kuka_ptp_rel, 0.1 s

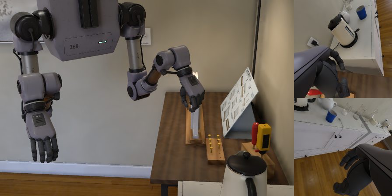R joints -3 3 139 0 -106 1, 369 -288 306, -13 -5 -99, 99 -1 -13, 44, tips 15 17 124, 23 76 125, 5 77 126, -13 77 121, -34 76 109. L joints -3 2 139 -1 -106 -1, 370 285 307, -12 5 -99, -99 0 12, 9, tips 15 -29 108, 22 -63 109, 5 -43 74, -11 -40 66, -27 -37 60. Torso joints 673. Base. Camera 1322 -489 853, -79 48 -37, 53 85 -3

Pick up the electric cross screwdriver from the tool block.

R: GRIP(44.0)
L: PTP_REL {A1 -0.03, A2 0.11, A3 0.02, A4 0.10, A5 0.01, A6 0.09}
L: GRIP(9.1)
SET_base({forward 0.0, left 2.1, turn_left 0.83})
